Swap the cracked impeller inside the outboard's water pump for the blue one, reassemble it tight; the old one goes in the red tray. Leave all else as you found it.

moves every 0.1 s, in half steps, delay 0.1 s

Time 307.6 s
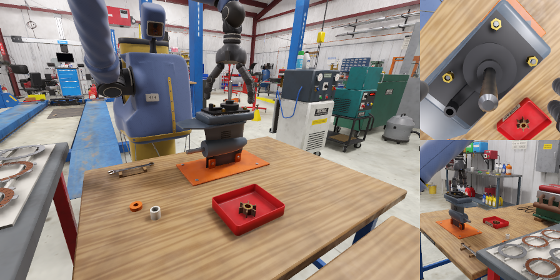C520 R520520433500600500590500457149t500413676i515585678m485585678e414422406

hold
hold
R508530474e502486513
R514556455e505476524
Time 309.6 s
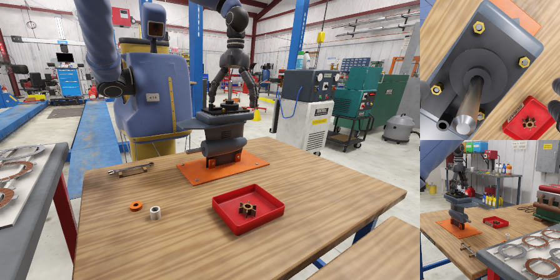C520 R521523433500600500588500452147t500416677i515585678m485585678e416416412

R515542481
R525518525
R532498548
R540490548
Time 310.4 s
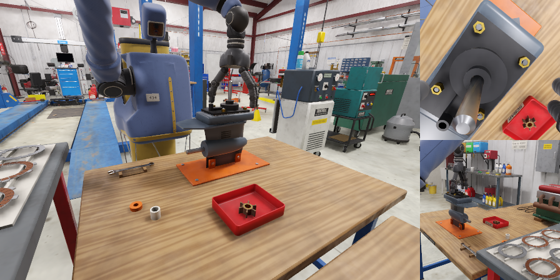C520 R521523433500600500588500452147t500415677i515585678m485585678e416416412

R517542482
R525518525
R532498548
R539490545
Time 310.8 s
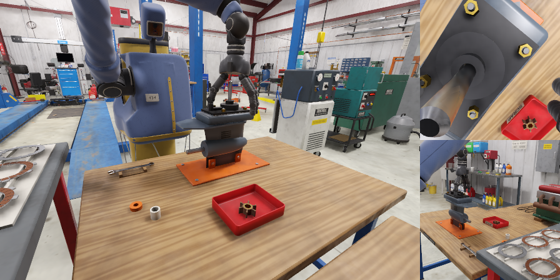C520 R524529432499600500589501453152t500405673i515585678m485585678e418419411

R504468521t500510504e496486511
R459454495t500510503e446476502
R457482466t500504501e452494484
R487530454t500499500e491524474
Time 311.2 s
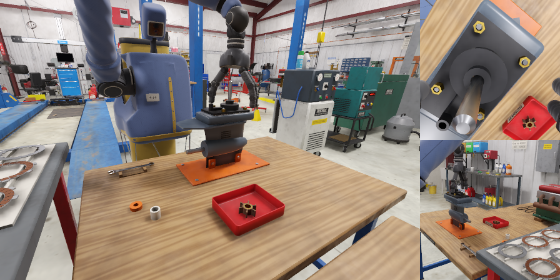C520 R521523433500600500588500452147t500415677i515585678m485585678e416416412

R517540482e521526484
R525518525e529510502
R532498548
R540490548
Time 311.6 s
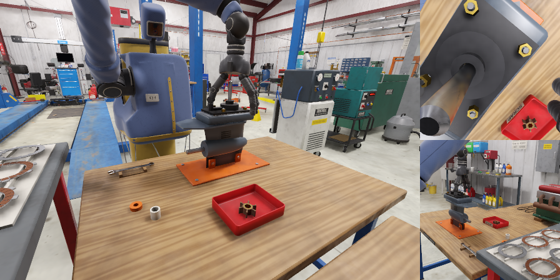C520 R524529432499600500589501454152t500405674i515585678m485585678e418419411

R506468522t500510503
R460454493t500510503
R456482464t500503501e450494483
R487530454t500499500e489518478
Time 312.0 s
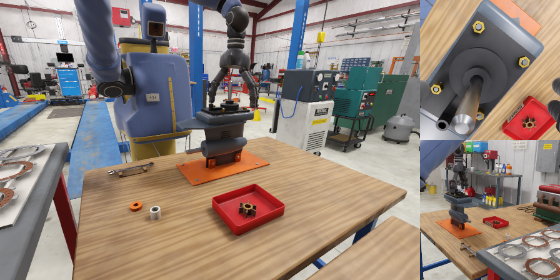C520 R522523432500600500588500452147t500415677i515585678m485585678e416417412

R516540484
R524518527
R532498548
R539490545
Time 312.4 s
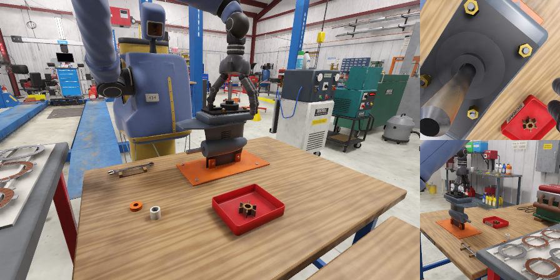C520 R524529432499600500589501454152t500405674i515585678m485585678e418419411

R504468521t500510503
R459454495t500510503e446476502
R457482466t500503501e450492488
R489530455t500499500e492520477
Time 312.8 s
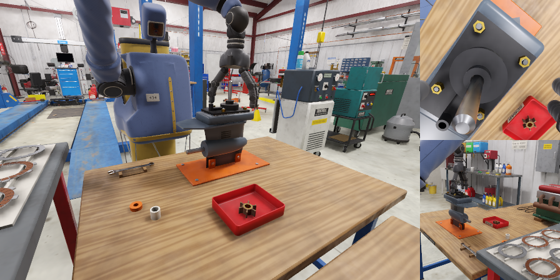C520 R521523433500600500588500452147t500415677i515585678m485585678e416417412

R517540482
R525518525
R532498548
R538490547
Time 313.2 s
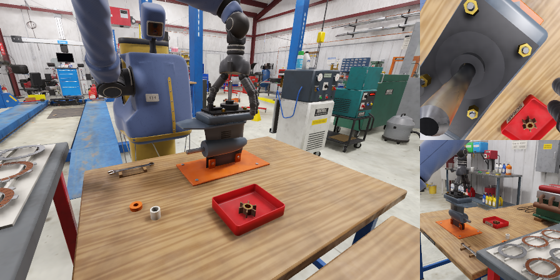C520 R523529430499600501589501453152t500407674i515585678m485585678e416419410

R504468521t500510504
R459450500t500509503e445474503
R450454495t500503501
R477478501t500499500
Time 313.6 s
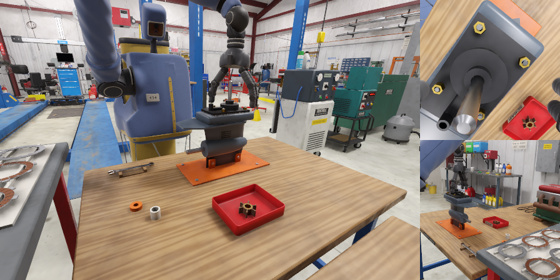C520 R520521433500600500588500452147t500415677i515585678m485585678e413415412

hold
hold
hold
hold
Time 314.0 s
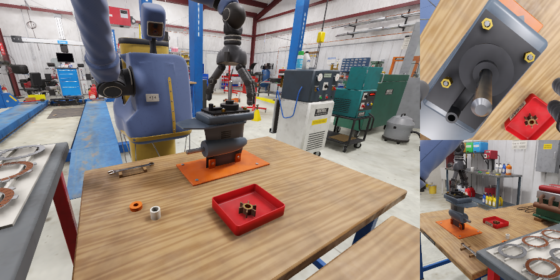C520 R520521433500600500588500452149t500414677i515585678m485585678e413415413

R496496502
hold
hold
hold
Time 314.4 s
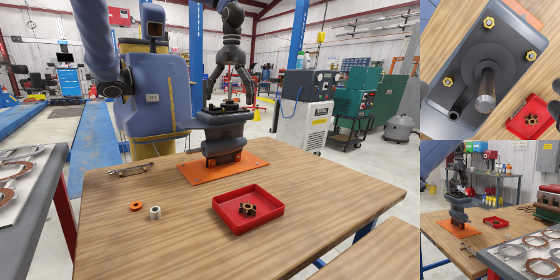C520 R520521433500600500588500452149t500414677i515585678m485585678e412415412

R508526474
R514552455
R516546479
R518516524
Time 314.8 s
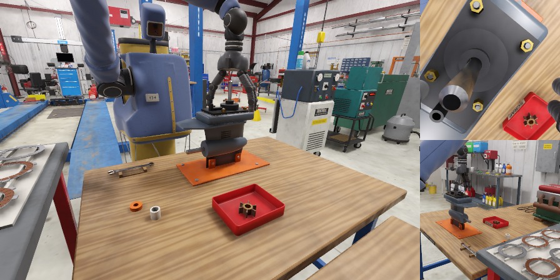C520 R522528427499600500588501452149t500414677i515585678m485585678e414419410

R531496547e534496517
R541490546e538494522
R506468522t500509503
R460454493t500509503
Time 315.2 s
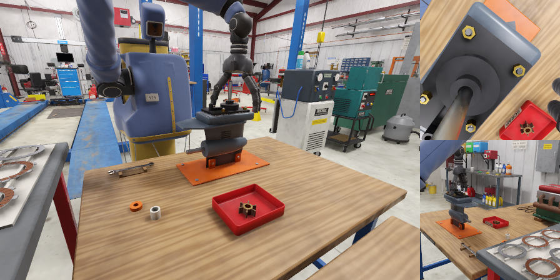C520 R527527435499600500588501453150t500412676i515585678m485585678e420418413

R454482463t500503500
R487530454t500499500
R516540484e520522486
R525518525e527504506
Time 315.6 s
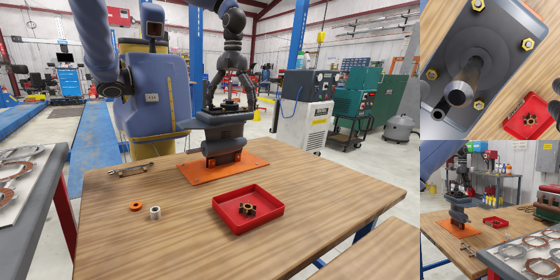C520 R521528427500600500588500452148t500414677i515585678m485585678e414419409

R532496548
R539490545t500505501
R504468521t500510503
R457454494t500509503
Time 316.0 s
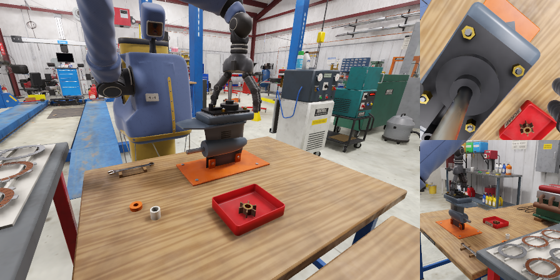C520 R527528434499600500588501453152t500411676i515585678m485585678e421419412

R455482465t500502501e447494484
R487530454t500499500e489520478
R516540484e521524487
R525518525e530510501
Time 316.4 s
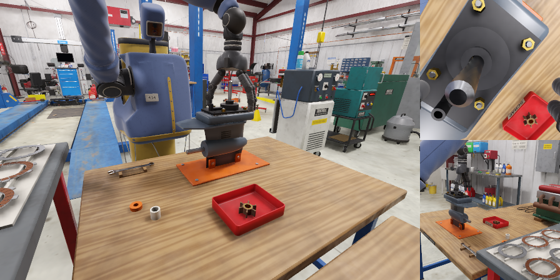C520 R522528427500600501588501452149t500414677i515585678m485585678e415420409

R533498547e536500514
R539490545e539500517
R504470521t500510503e497490510
R459454495t500509503e446480497
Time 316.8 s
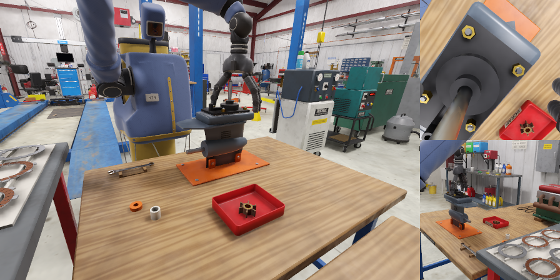C520 R526527434499600500588501453150t500412676i515585678m485585678e420418413

R456482464t500502501e449496480
R487530454t500499500e490522473
R516542484
R525518525
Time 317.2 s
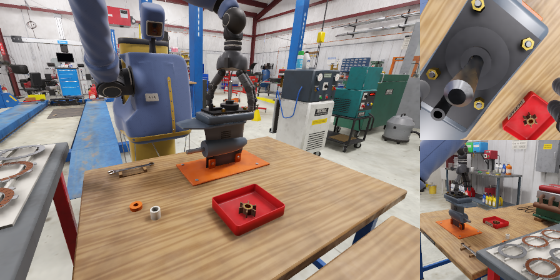C520 R521528427500600500588500452148t500414677i515585678m485585678e414418410

R533498547
R539488545
R503470523t500510504
R459454495t500509503e444476501
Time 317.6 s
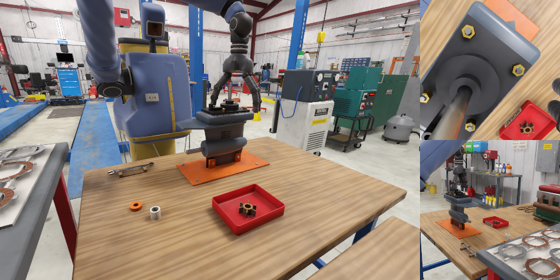C520 R526527434499600500588501453150t500413676i515585678m485585678e420419412

R457484466t500502501
R487530454t500499500
R516542484
R525516525
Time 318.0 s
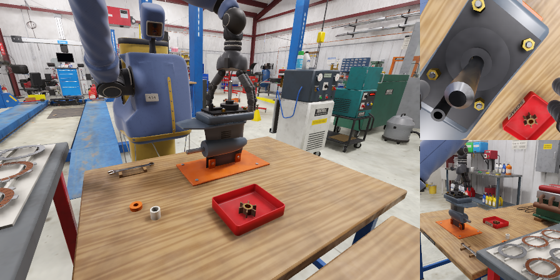C520 R522529427500600501588501452148t500414677i515585678m485585678e415420409

R533498547e536498518
R539490545t500505501
R504470521t500510503
R459454495t500508502
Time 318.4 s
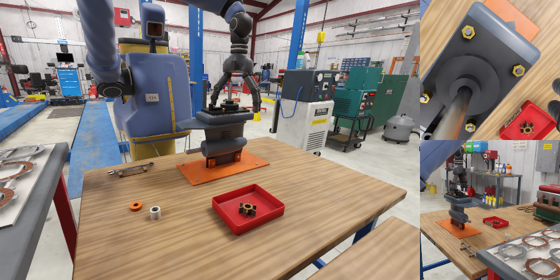C520 R526527434499600500588501453149t500413676i515585678m485585678e420418413

R456482464t500502501
R487530454t500499500e489520475
R516540484e520520486
R524518527e529506502
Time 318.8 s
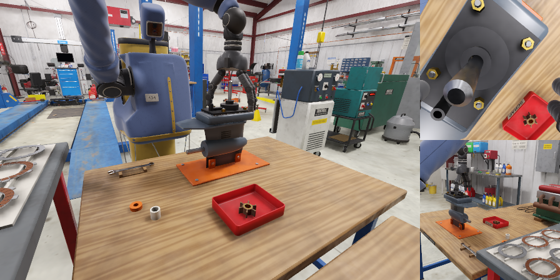C520 R521528427500600500588500452148t500414677i515585678m485585678e414419409

R533498547e536500514
R539492545e539502517
R504472521t500509503e495490509
R457454494t500507502
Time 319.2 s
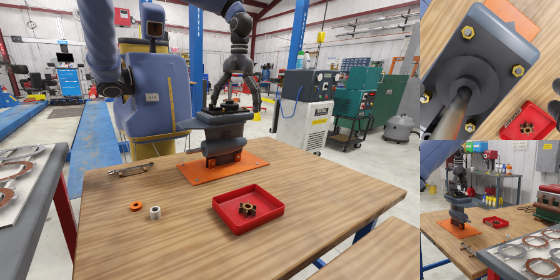C520 R526527434499600500588501453149t500413676i515585678m485585678e420418413

R455482465t500501501
R487530454t500499500
R517542482
R525518525
